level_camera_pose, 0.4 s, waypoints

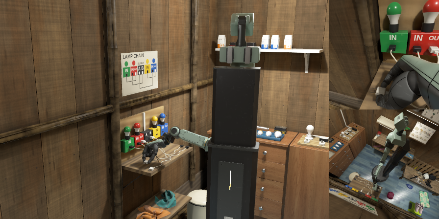R -117 793 1983, -35 79 -51, -83 0 57, 8, tips 20 36 149, 21 74 150, 8 53 76, -13 50 68. Base. Camera 843, 0 22 97, 100 0 0
R471698746465579449417500557008t500500500i500500500m500500500r500500500 B500500500

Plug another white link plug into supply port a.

R473679749453579460435500576000t501513497i502486496m500500499r500501499
